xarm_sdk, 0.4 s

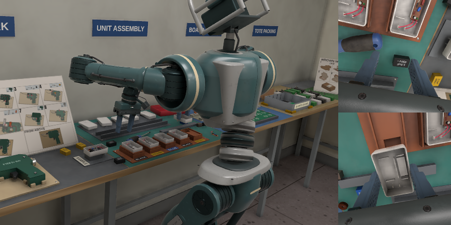R 396 -207 89, 1 0 -100, -4 100 0, 49. L 408 137 81, 4 12 -99, -2 99 12, 50. Base. Camera -705 987 618, 67 -67 -30, -68 -73 9
right.set_servo_cartesian([395.8, -207.4, 88.9, -179.9, 0.3, -177.7])
right.set_gripper_position(376)
left.set_servo_cartesian([408.1, 137.0, 81.0, 172.9, 2.2, -179.0])
left.set_gripper_position(389)
base.move(0.0, 0.0, 0.0)

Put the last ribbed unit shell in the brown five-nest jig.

right.set_servo_cartesian([334.7, -206.9, 77.5, -179.9, 0.1, -179.8])
right.set_gripper_position(333)
left.set_servo_cartesian([442.7, 169.9, 62.5, 179.7, 0.5, -178.4])
